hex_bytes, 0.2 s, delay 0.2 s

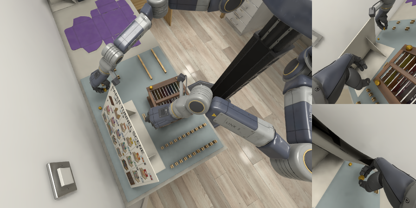R -283 693 327, -1 100 0, -93 -1 -37, 11, tips 15 32 124, 24 59 125, 7 58 125, -10 41 57, -22 41 52. L 2 601 146, -2 100 -3, 99 3 12, 30, tips 14 -24 125, 23 -69 125, 6 -69 125, -10 -40 66, -21 -40 59. Base. Camera 813, -1 94 33, 100 1 0

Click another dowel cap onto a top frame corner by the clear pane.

7FC7FE7EF800800800FFF800800800800800800800800800800800800800800800800800800800800800B14800800800800800800800800800800800800800800800800800800
